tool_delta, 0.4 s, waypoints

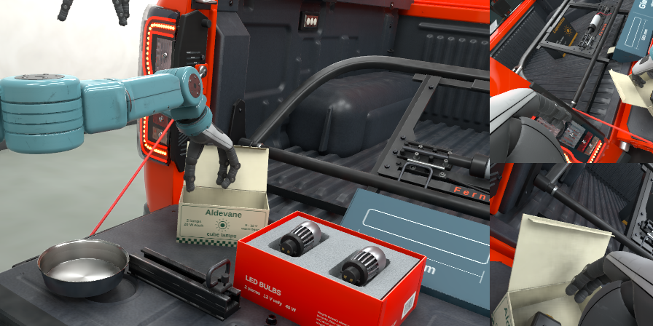R -41 352 969, -6 100 4, 76 2 64, 60, tips 15 10 125, 21 84 126, 4 85 125. L -298 69 1093, 0 100 0, -93 0 -37, 96, tips 15 12 123, 21 -106 124, 4 -106 125. Camera 1335, 3 30 95, 100 -10 0

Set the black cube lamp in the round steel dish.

R494502580499500503499t500500500i500500500m500500500 L500500500
